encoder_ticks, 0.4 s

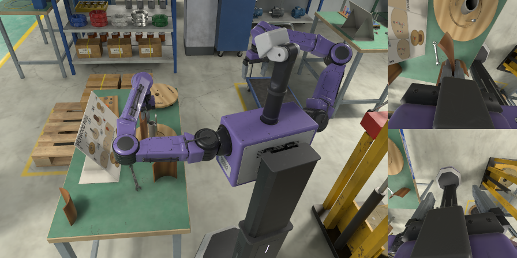R joints 151 37 64 103 98 118 -163, 402 -136 1297, 0 0 -100, 0 -100 0, 94. L joints 104 85 92 113 -34 -132 68, 419 403 1133, -1 0 -100, -16 -99 0, 9. Torso joints 828. Base. Camera -617 575 1981, 70 -28 -66, -35 -94 3
3761,2473,2774,3219,3161,3385,194,94,3233,3015,3090,3330,1661,546,2823,9,828,0,0,2048

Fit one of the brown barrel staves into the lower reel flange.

3761,2473,2773,3219,3161,3385,194,94,3258,2761,3071,3175,1673,570,2871,7,828,0,0,2048
